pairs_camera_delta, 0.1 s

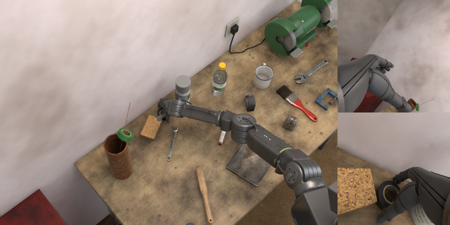R -21 2 1924, -5 52 85, -38 -80 47, 81, tips 13 -7 104, 20 86 105, 5 86 105, -9 34 56, -18 33 50. L 216 421 1049, -43 -71 56, 90 -30 31, 81, tips 13 10 103, 18 -89 104, 3 -89 105, -11 -90 102, -24 -88 86. Camera 1684, 0 -50 -87

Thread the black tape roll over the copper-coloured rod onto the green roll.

R: position x=+0 y=+0 z=+0 grip=-7 thumb thumb_x=+0 thumb_y=+6 thumb_z=+0 index index_x=+0 index_y=-5 index_z=+0 middle middle_x=+0 middle_y=-5 middle_z=+0 little little_x=+0 little_y=+0 little_z=+0 | L: position x=+0 y=+0 z=+0 rotation rx=+0.0 ry=-0.1 rz=+0.0
